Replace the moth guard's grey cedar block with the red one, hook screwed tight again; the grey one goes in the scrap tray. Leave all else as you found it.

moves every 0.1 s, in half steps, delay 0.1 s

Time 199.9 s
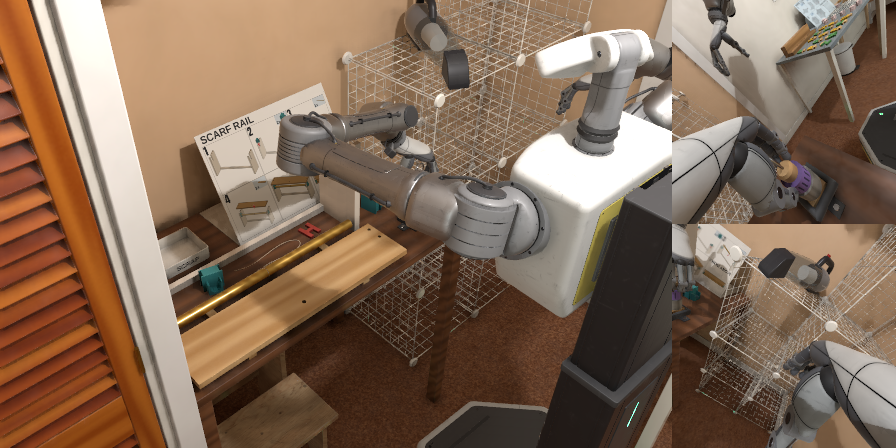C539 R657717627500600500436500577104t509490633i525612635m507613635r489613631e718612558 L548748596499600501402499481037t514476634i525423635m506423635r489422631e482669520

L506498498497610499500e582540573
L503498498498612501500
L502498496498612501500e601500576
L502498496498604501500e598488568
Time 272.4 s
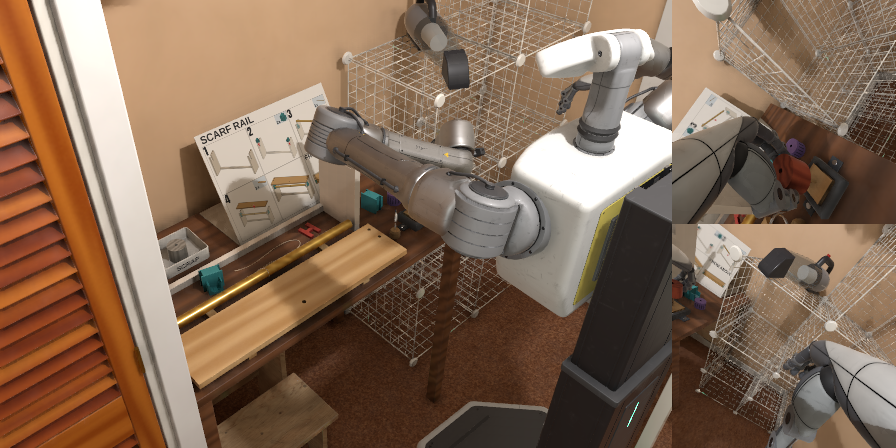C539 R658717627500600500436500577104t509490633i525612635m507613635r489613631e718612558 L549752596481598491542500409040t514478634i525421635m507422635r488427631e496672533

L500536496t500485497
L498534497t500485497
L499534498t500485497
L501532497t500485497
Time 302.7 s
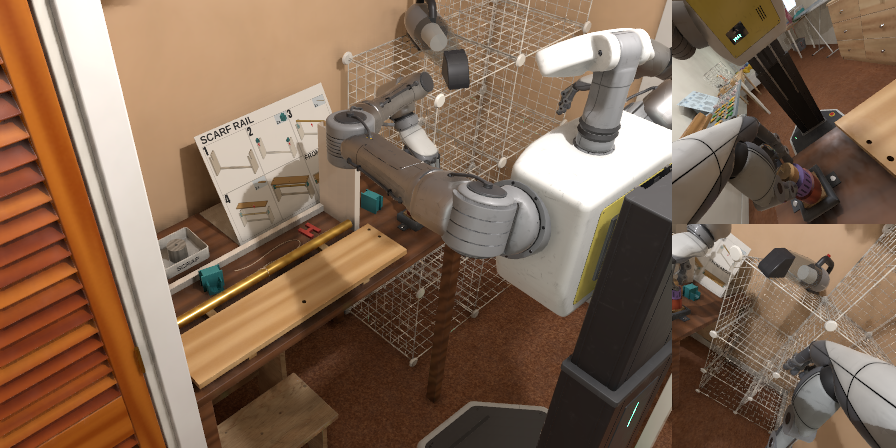C539 R658717627500600500436500577104t509490633i525612635m507613635r489613631e718612558 L549747596500600500433500574022t515469634i525431636m507431635r489435632e505678539

L500498496500490500500i500499500m500499500r500498500
L498498497500458500500t500501500i500499500m500499500r500498500
L498498497502418499500t500502500i500498500m500498500r500497500e432496453
L497498495502394499500t499506500i500494499m500494499r500493500
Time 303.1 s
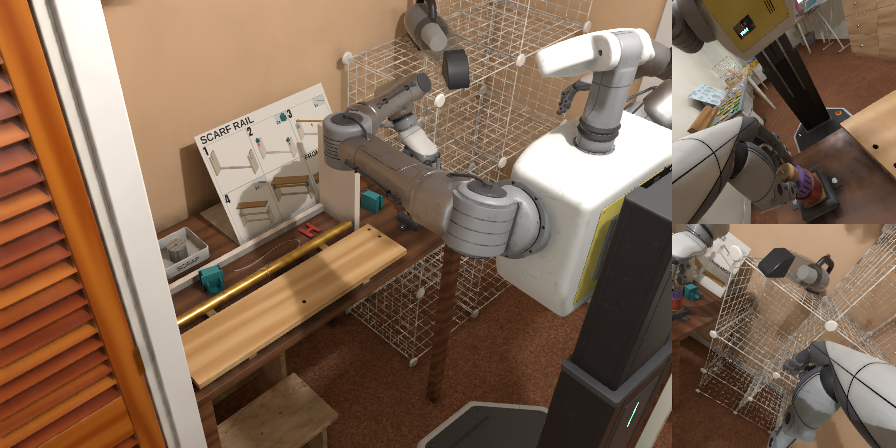C539 R658717627500600500436500577104t509490633i525612635m507613635r489613631e718612558 L549747596499600500423500563024t515469634i525429636m507429635r489433632e502679537

L497496495502390499500m500494500r500490500
L498496497502388499500r500491500e428464432
L501498497503388498500r500495500e446430445
L502498496503404498500
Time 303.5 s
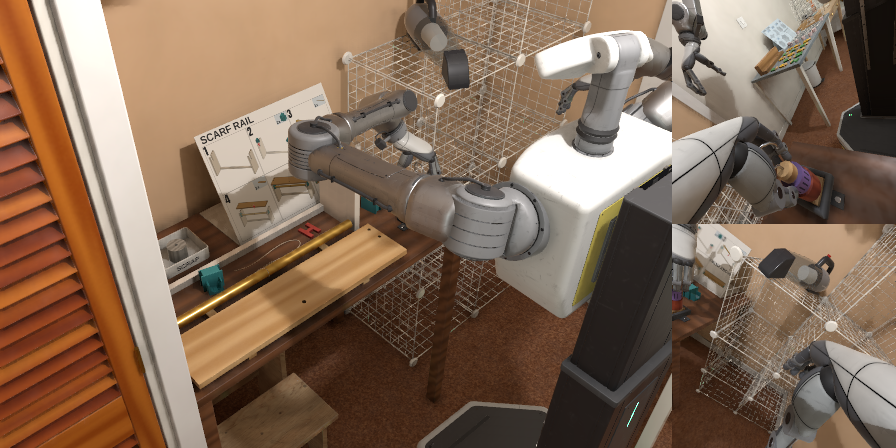C539 R657717627500600500436500577104t509490633i525612635m507613635r489613631e718612558 L548747596498600499400498491036t514475634i525423635m507423635r489424632e485674523

L503496493503422498500i499500500
L503498493503434498500e478494473
Re498500504 L506498491502430496500e466588458
L503502493503414498500e471642454
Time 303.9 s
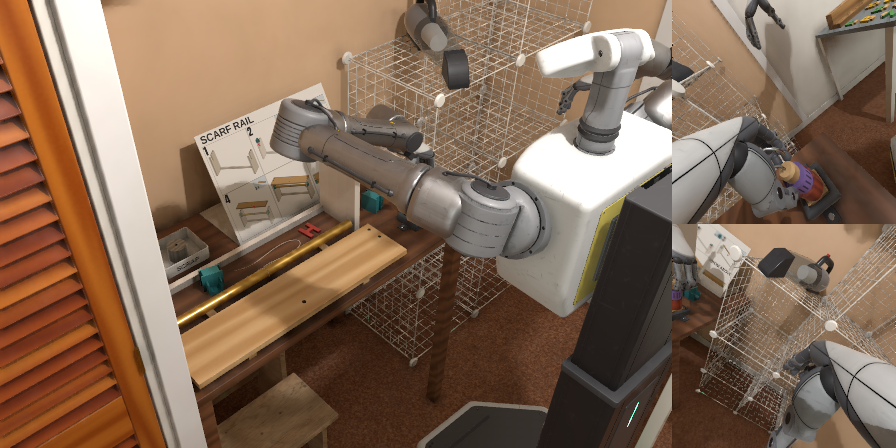C539 R658717627500600500436500577104t509490633i525612635m507613635r489613631e719612559 L549747596498600499424498435036t514475634i525423635m507423635r489422632e480662517

L498500497504398500500
L500494500506390501500
L504496500503388501500
L504498500503388501500
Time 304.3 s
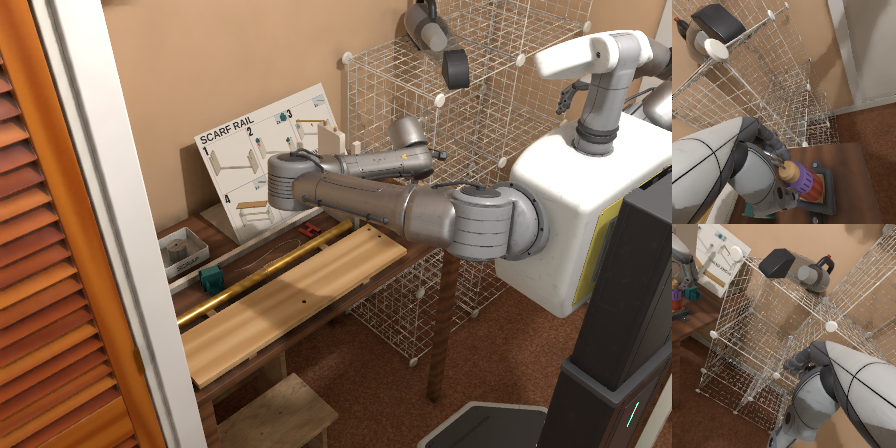C539 R657717627500600500436500577104t509490633i525612635m507613635r489613631e718612558 L549747595500600499483499401036t514475634i525423635m507423635r489422632e478687511

L502498499502404503500e560542554
L501498497502446503500
hold
L500498496499498503500
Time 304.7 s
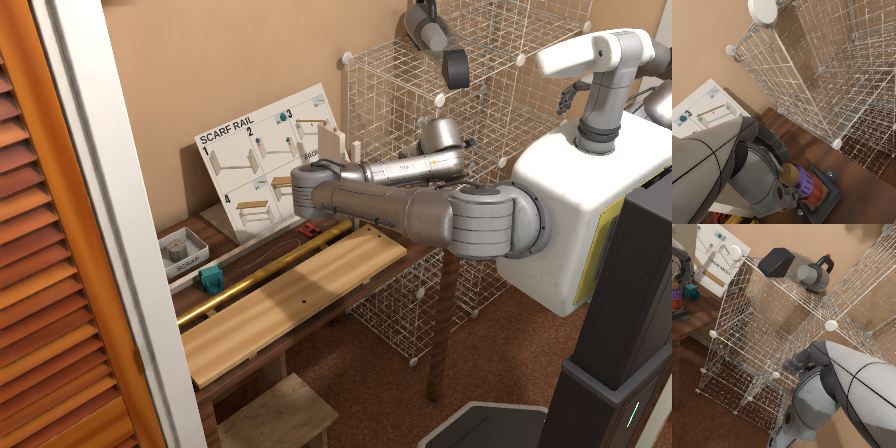C539 R658717628500600500436500577104t509490633i525612635m507613635r489613631e718612558 L549747596501600500545500411036t514475634i525423635m507423635r489422632e487697519

hold
hold
Lt500499500i500501500m500503500r500504500
Lt501495500i500505500m500505500r500506500
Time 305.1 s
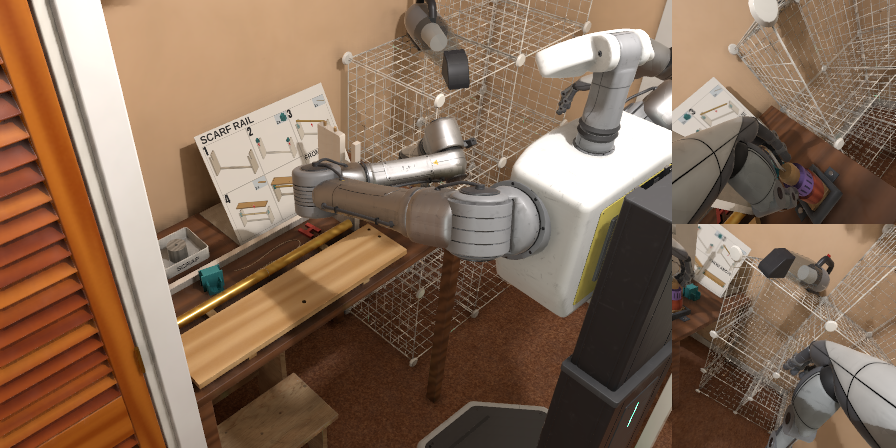C539 R658717627500600500436500577104t509490633i525612635m507613635r489613631e718612558 L549747595500600500546500411036t514475634i525423635m507423635r489422632e488697520

Lt501492500i500508500m500505500r500506500
Lt500497500i500504500m500505500r500506500
Lt500498500i500504500m500505500
Lt500498500i500503500
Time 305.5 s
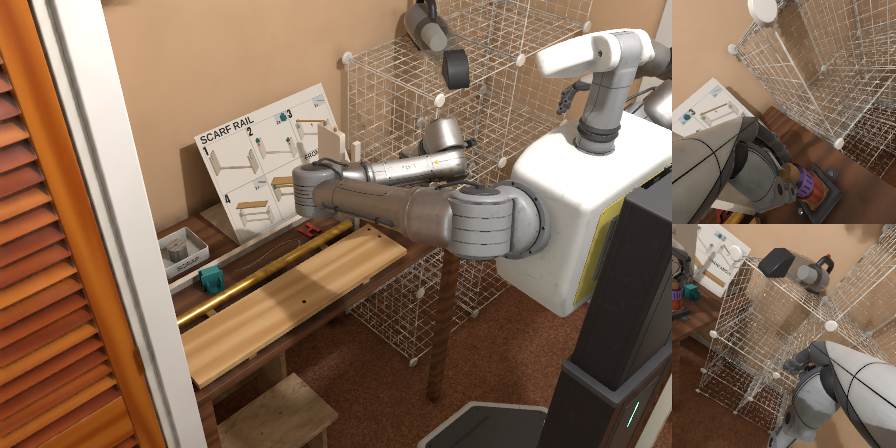C539 R658717627500600500436500577104t509490633i525612635m507613635r489613631e718612558 L549747595500600500546500411025t515470634i525429635m507428635r489428632e488697520

hold
Lt500499500i500501500r500502500
Lt501487497i499507498m500504499r500505500
Lt502477492i499513495m500507497
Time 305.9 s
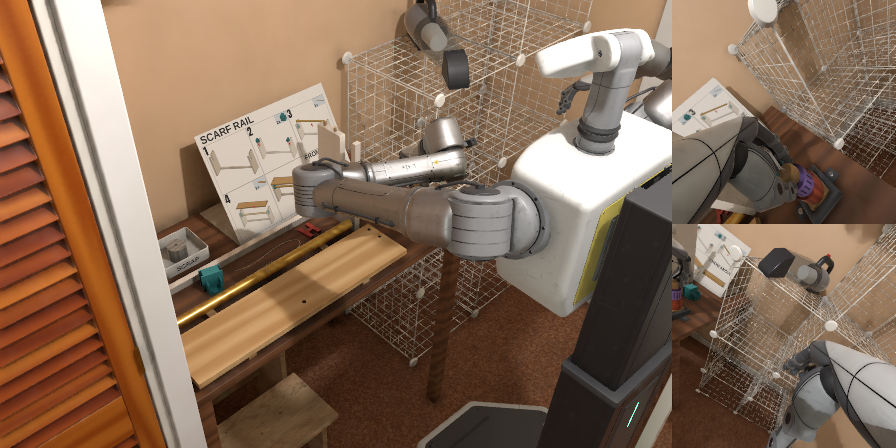C539 R658717627500600500436500577104t509490633i525612635m507613635r489613631e718612558 L549747596500600500546500411022t515469634i525430635m507432635r489432632e488697520

L499500498500516500500t502479493i499512496
L499500498500558500500t501481494i499512496r500502500
L498500497500596500500t501486496i498511497m499505498e442454449
L497500495499612498500t501485495
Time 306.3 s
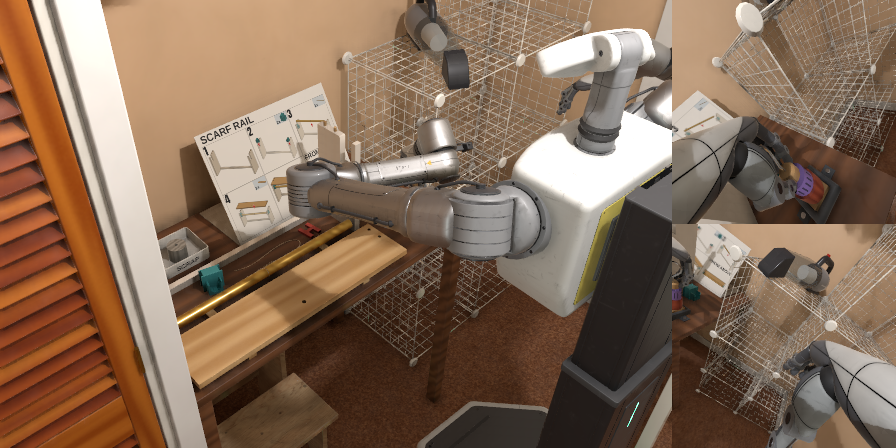C539 R658717627500600500436500577104t509490633i525612635m507613635r489613631e718612558 L549747596499600500520500402018t516467633i525431635m507433635r489437632e485695517

L498500497499612498500t501486496m500505499
L498500497500608496500t501487496i499510497
L500500496500602496500t500488497e502372522
L496500498501588497500t500488497i499510498m500504499
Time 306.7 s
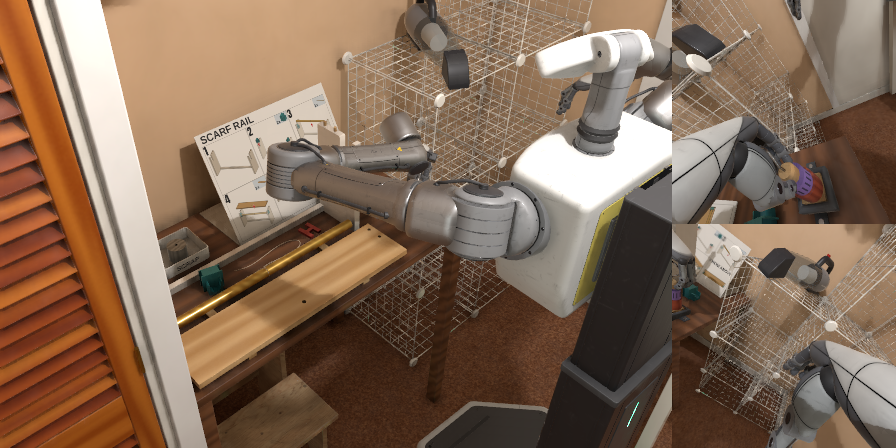C539 R658717627500600500436500577104t509490633i525612635m507613635r489613631e718612558 L549747595499600499444499417019t516467633i525431635m507433635r489437632e477679511

Re498498504 L496500500502574499500t500489497i499509498e526444533
L497500499499568498500t500490497i499508498e517528523
L498500497497580499500t500491498i499507498
L500500496497598499500t500493498i499506498m500503499
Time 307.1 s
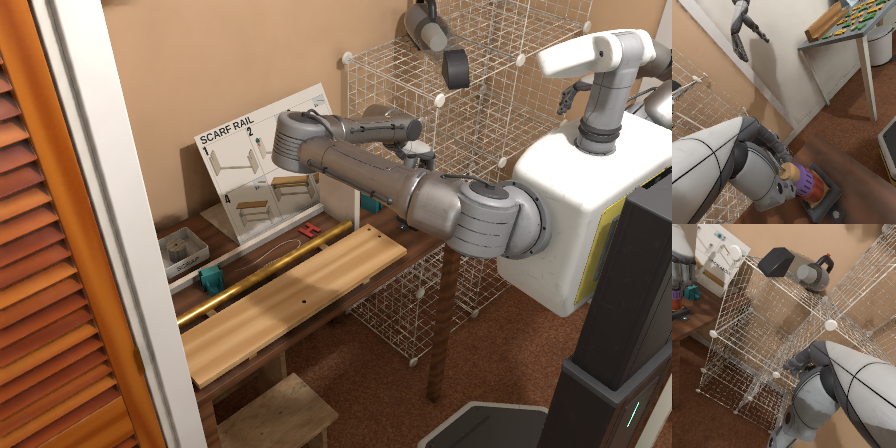C539 R658717627500600500436500577104t509490633i525612635m507613635r489613631e718612558 L549747596499600501409499459019t516467634i525431635m507433635r489437632e480667517

L501500497497608499500t500493499
L503500498497614499500t500493498e583534578
L503500498498614501500t500492498
L501500497498612501500t500493498e601508576
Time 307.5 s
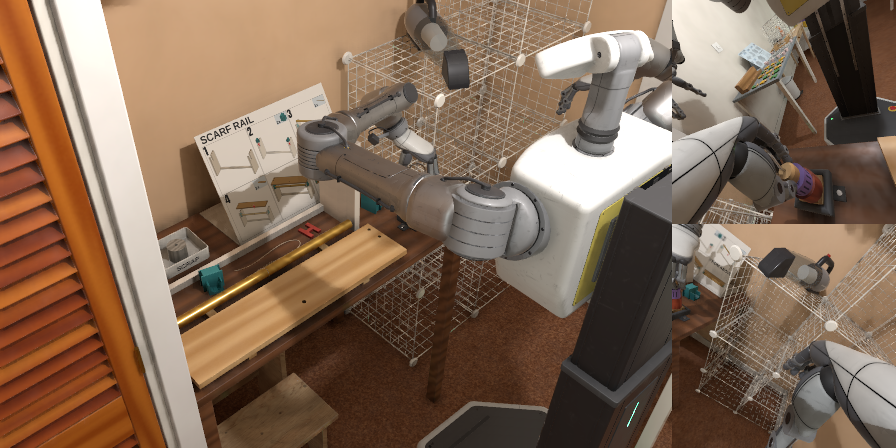C539 R658717627500600500436500577104t509490633i525612635m507613635r489613631e718612558 L549747596500600501407500536019t516468634i525431635m507433635r489437632e491678528

L500500496497582502500t500492498
L500500496498538504500t500492498i499507499
L500500496499510503500t500492498
Lt499492498
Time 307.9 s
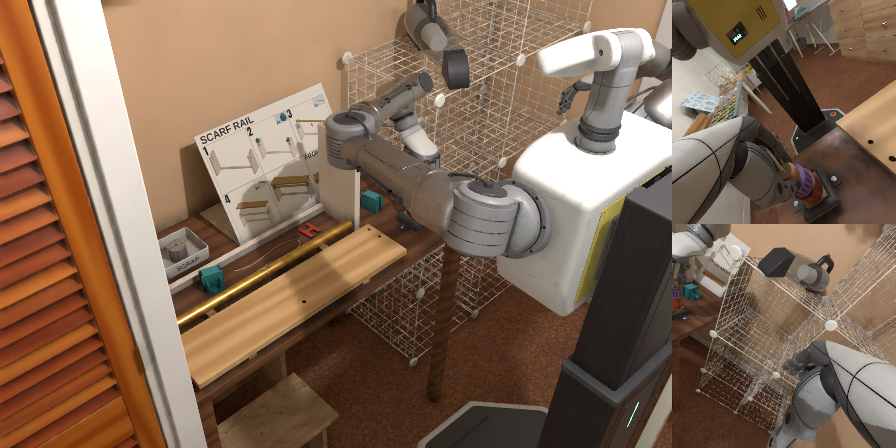C539 R658717627500600500436500577104t509490633i525612635m507613635r489613631e718611558 L549747596500600500433500574019t516468634i525431636m507433635r489437632e504679538

Lt499493498i500506498
Lt499494498i500505498m500502499
L499500498500498500500t500497500i500502500m500501500
L499500498500496500500t500499500i499500500m500499500
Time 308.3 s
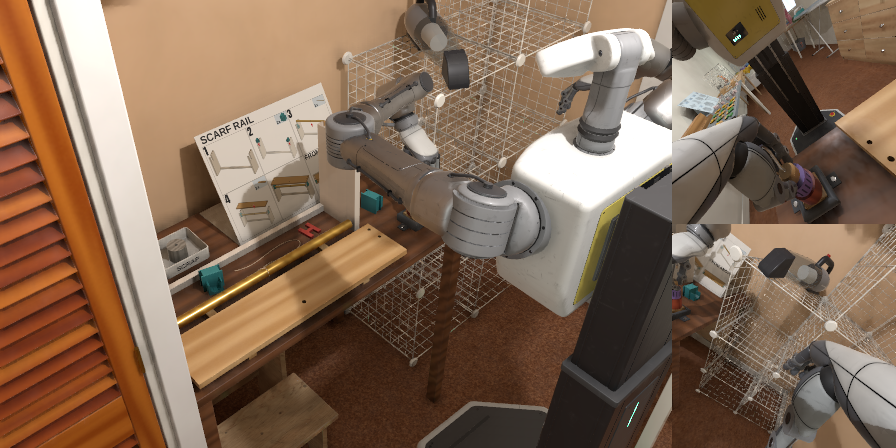C539 R658717627500600500436500577104t509490633i525612635m507613635r489613631e718611558 L549747596500600500433500574020t516468634i525431635m507433635r489437632e505678539

L499500498500494500500t500501500i499499500r500499500
L500500496500490500500m500499500
L500500496501462502500t500501500i500499500m500499500r500498500
L498498497501422502500t500502500i500498500m500498500r500497500e437494457
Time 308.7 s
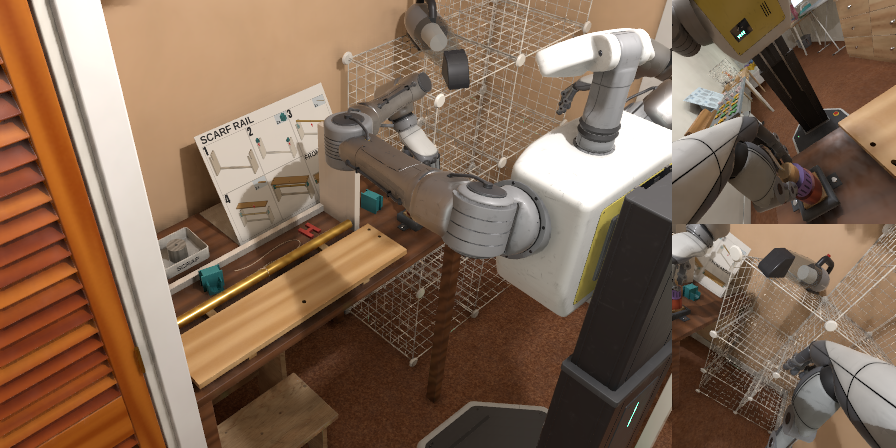C539 R658717627500600500436500577104t509490633i525612635m507613635r489613631e718611558 L549747596500600500427500569023t515470634i524429636m507432635r489436632e504679538

L498498497502396499500t499506500i500494500m500493500r500493500
L497496495502390499500t499507500i500494500m500491500r500490500e416484428
L498496494503388498500t499504500r500490500e424466430
Re501504509 L501498497503388498500m500498500r500493500e442436442
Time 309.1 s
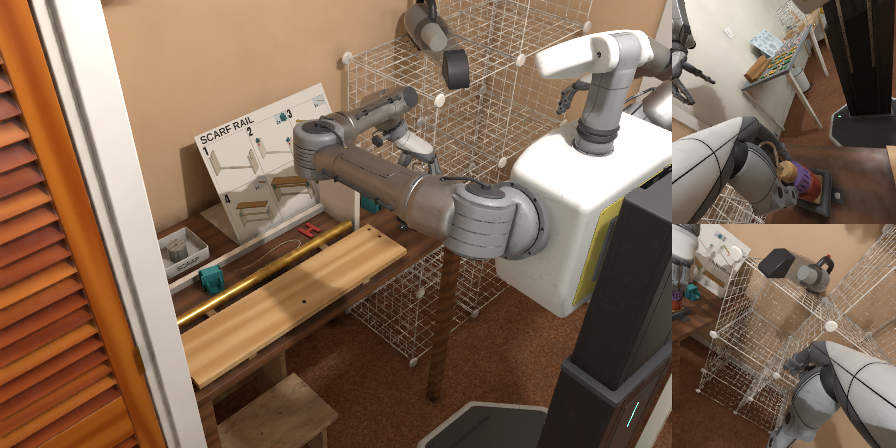C539 R657717627500600500436500577104t509490633i525612635m507613635r489613631e718612558 L548747596498600499400498503036t514476634i524423636m507423636r489427632e489676526

L502498496502402496500e467418464
L502492496503422498500e483426477
L505498492503432498500e482488476
Re496504500 L506500491502430496500e467580459
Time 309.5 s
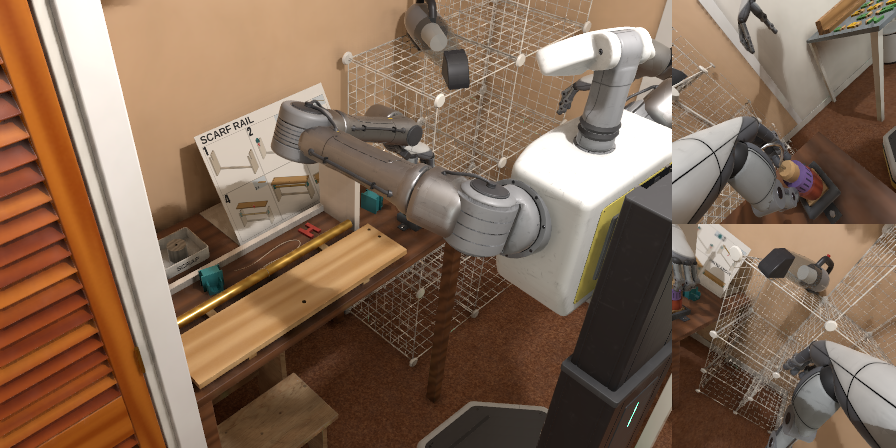C539 R658717627500600500436500577104t509490633i525612635m507613635r489613631e719612559 L548747596498600499420498440037t514476634i524423636m507422636r489422632e481661518

L502502492503416498500e471642454
L498496497504400500500
L502498499504390500500
L506496501503388501500
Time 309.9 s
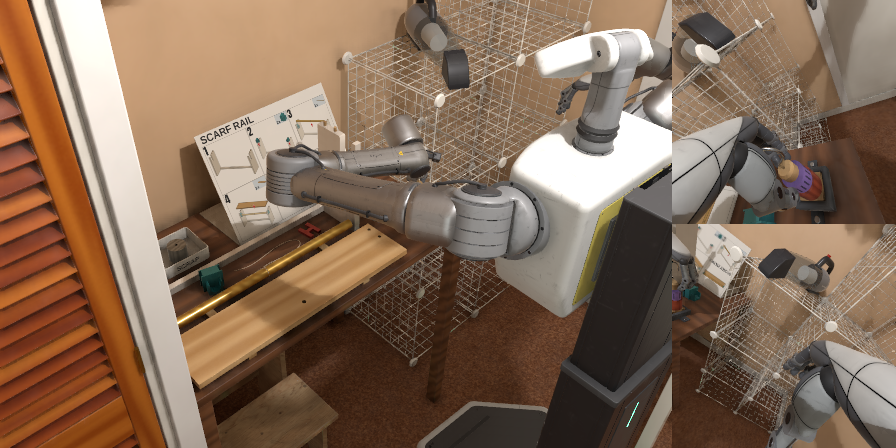C539 R657717627500600500436500577104t509490633i525612635m507613635r489613631e718612558 L548747595500600499471499404037t514476634i524423636m507422636r489422632e477682511

L506496501504388502500e556562550
L503498498502402503500
L501496497502442503500
hold
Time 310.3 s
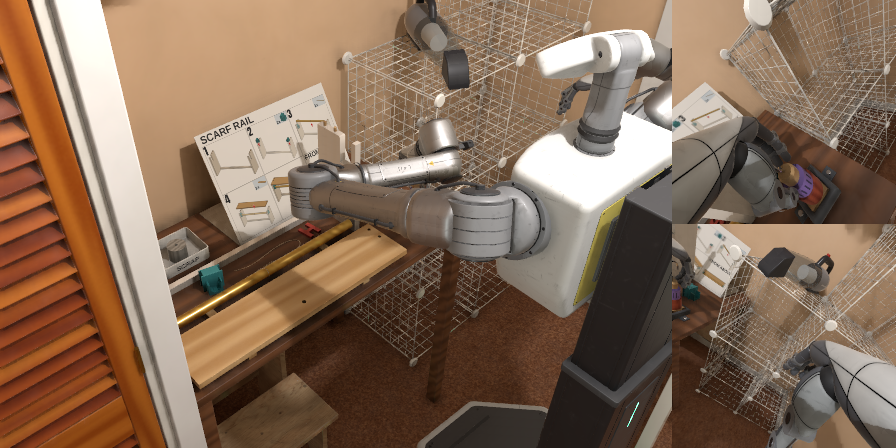C539 R658717627500600500436500577104t509490633i525612635m507613635r489613631e718612558 L549747596501600500543500410037t514476634i524423636m507422636r489422632e486696518

hold
hold
Lt500497500i501503500m500503500r500503500
Lt501495500i501506500m500506500r500506500
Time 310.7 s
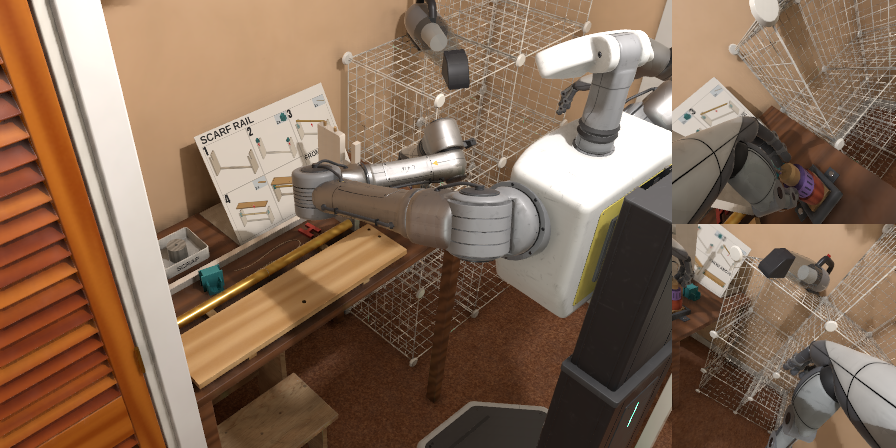C539 R658717627500600500436500577104t509490633i525612635m507613635r489613631e718612558 L549747595500600500546500411037t514476634i524423636m507423636r489422632e488697520

Lt501495500i500506500r500506500
Lt501496500i500506500m500506500r500506500
Lt501496500i500505500m500505500
hold
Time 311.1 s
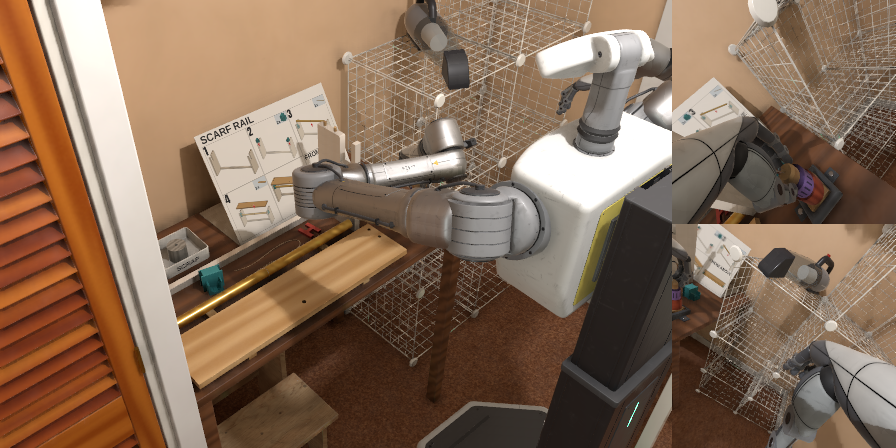C539 R658717627500600500436500577104t509490633i525612635m507613635r489613631e718612558 L549747596500600500546500411024t515470634i525430636m507430636r489430632e488697520

Lt500499499i499503499m500501499r500502500
Lt501489497i499508497m500503498r500505500
L501500497500514500500t502481494i498512496m500505498
L499500498500554500500t501481495
